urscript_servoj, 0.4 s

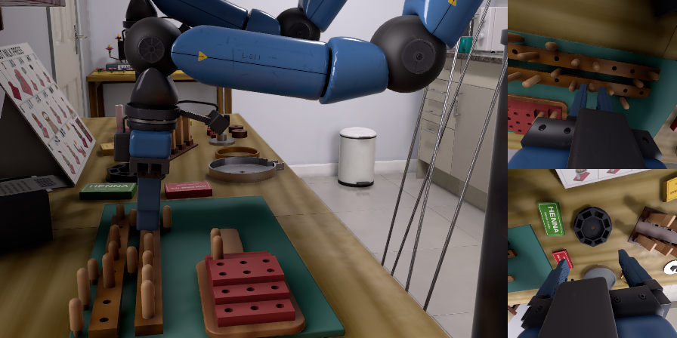R joints 5 27 87 0 -114 -5, 582 -261 166, 0 0 -100, 0 -100 0, 94. L joints -7 21 77 0 -93 5, 581 156 62, 9 0 -100, -3 -100 0, 22. Torso joints 716. Base. Camera 569 869 316, -18 -95 -26, -98 18 0
servoj([0.0901, 0.4752, 1.5125, -0.0001, -1.9881, -0.0900]) # right
rq_move(0) # right
servoj([-0.1216, 0.3704, 1.3444, -0.0076, -1.6292, 0.0897]) # left
rq_move(195) # left
set_torso([0.716])
set_base([0.000, 0.000, 0.0000])

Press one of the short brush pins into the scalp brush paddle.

servoj([-0.1215, 0.3699, 1.2742, -0.0085, -1.5578, 0.0989]) # left
set_base([0.000, 0.000, 0.0003])
